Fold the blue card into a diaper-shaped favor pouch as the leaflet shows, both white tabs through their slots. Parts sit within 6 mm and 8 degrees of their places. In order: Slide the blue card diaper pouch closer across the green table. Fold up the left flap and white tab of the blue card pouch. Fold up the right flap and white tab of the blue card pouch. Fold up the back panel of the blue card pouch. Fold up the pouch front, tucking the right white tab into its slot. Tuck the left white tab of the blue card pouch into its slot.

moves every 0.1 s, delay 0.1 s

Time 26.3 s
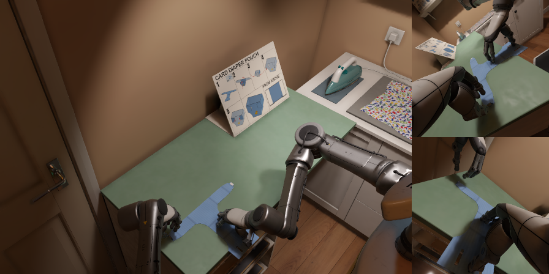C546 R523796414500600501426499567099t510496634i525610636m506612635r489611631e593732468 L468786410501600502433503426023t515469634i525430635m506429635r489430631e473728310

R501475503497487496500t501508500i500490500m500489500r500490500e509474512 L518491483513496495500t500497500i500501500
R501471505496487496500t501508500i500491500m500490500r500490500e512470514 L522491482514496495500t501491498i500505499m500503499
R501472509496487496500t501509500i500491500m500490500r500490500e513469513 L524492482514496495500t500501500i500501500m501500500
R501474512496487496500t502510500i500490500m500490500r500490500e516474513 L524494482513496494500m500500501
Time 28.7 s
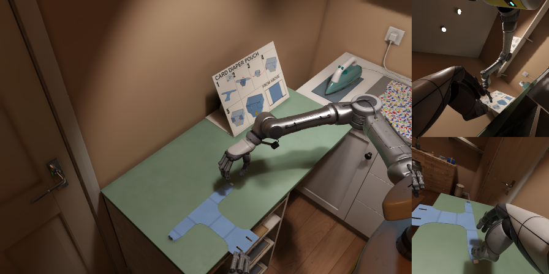C546 R527777466489595472409479465043t514521634i525580635m506581635r489582631e640716489 L530789384515531594477593473020t516468634i525432636m507432636r489431631e543788250

R503523517498487514500 L521519509513497495500e549527529
R503523514499487514500 L517518512513497495500e545524535
R502522510499487515500 L512518513513496495500e541521539
R502520505500487515500 L508515512513496495500
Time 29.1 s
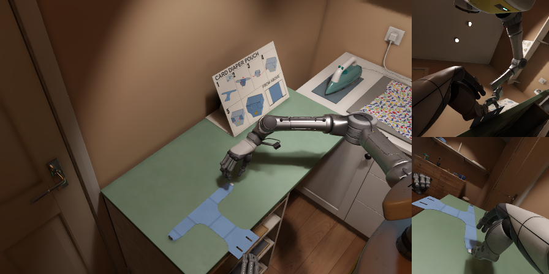C546 R527786473475591466424460449043t514521634i525580635m506581635r489582631e640734486 L538796388511511599485598491020t516468634i525432636m507432636r489431631e565799261

R502515502500487515500 L505511510513497495500
R501509500501490512500 L503507507511498496500
R500504499501495507500
R500501499500498502500 L501500500501499499500
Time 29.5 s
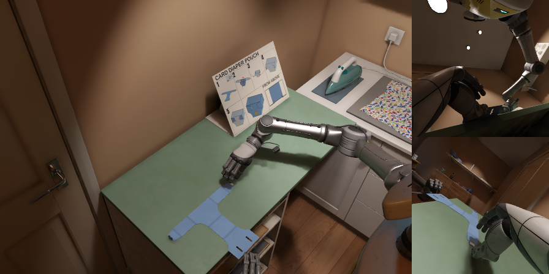C546 R527792474463585461442447439043t514521634i525580635m506581635r489582631e637746482 L540800392506493600492599507020t516468634i525432636m507432636r489431631e577805276

R501498499
L500500499500500500500
L500500499
hold
